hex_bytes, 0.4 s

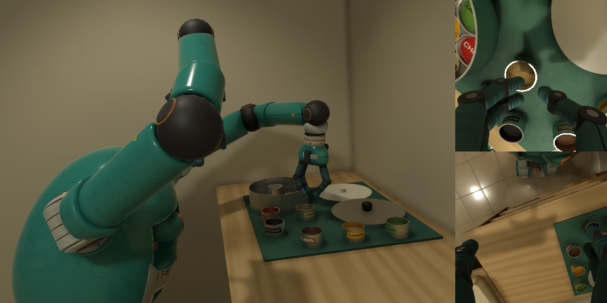R -56 164 797, 0 100 0, 22 0 97, 126, tips 0 -75 146, 12 74 147, -12 74 147. L 210 375 1077, -10 99 9, 74 13 -66, 16, tips 0 17 145, 12 -16 147, -12 -16 147. Base. Camera 476, -2 21 98, 99 10 0

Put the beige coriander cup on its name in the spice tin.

8008008008008008000008008008008008008008008008007F7849A2F800800800E9E8007D38038008407FF80083F7FF800800800
